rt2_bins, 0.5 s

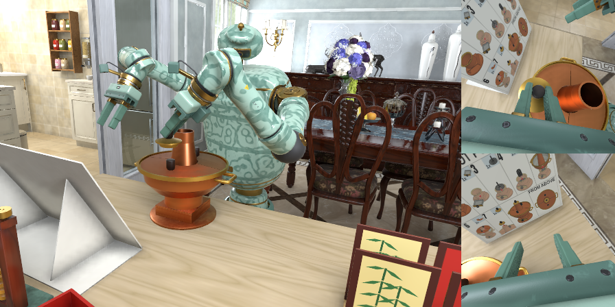R 634 -66 1042, 57 1 -82, 1 -100 0, 55. L 612 196 1061, 22 -62 -76, -95 -33 0, 21. Base. Camera 1098 810 1234, -73 -62 -28, -66 75 5

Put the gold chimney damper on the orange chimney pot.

0 128 128 128 128 128 128 127 63 94 159 128 128 128 255 128 128 128
